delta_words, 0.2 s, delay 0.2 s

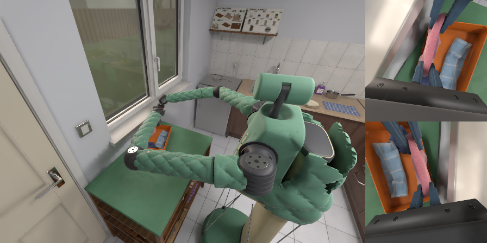R -233 864 1221, -39 88 -27, -92 -35 18, 15. L -246 862 1122, -30 88 36, 94 35 -7, 15. Base. Camera 1824, 1 58 81, 100 -2 0

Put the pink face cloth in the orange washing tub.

R right 1 down 21 near 1 tipleft 1 close 5 L down 21 near 1 tipleft 1 close 5 B500500500
